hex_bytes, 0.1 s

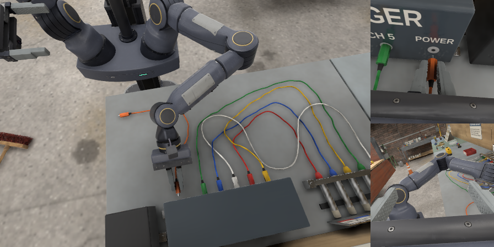R -351 300 384, 98 7 17, 15 22 -96, 110. L -36 581 50, 14 60 -79, -98 0 -18, 14. Camera 1495, -2 91 40, 100 2 0

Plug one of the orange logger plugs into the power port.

80080080080080080000082280181B8187FE7EDFFF
